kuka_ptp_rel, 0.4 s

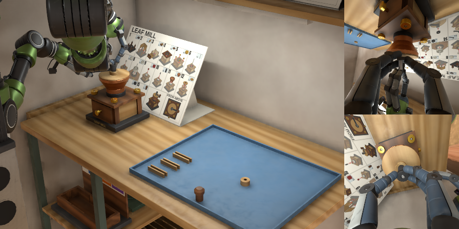R joints -51 51 57 -33 -89 -123, 557 272 234, -3 0 -100, -98 20 3, 14, tips 0 -16 144, 12 12 145, -12 19 146. L joints 38 -11 125 38 -62 -152, 495 327 198, 59 -57 -57, 70 71 0, 4, tips 0 13 145, 12 -8 146, -12 -9 145. Torso joints 713. Base. Camera -564 -1135 880, 64 64 -44, 70 -72 -3

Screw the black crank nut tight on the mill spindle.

R: PTP_REL {A1 -0.38, A2 7.01, A3 -13.72, A4 -3.79, A5 -10.44, A6 25.08}
R: GRIP(0.5)
R: SET_thumb({thumb_x 0.0, thumb_y -11.8, thumb_z 5.5})
R: SET_index({index_x 0.0, index_y 3.5, index_z 1.2})
R: SET_middle({middle_x 0.0, middle_y 10.8, middle_z 4.3})
L: GRIP(0.0)
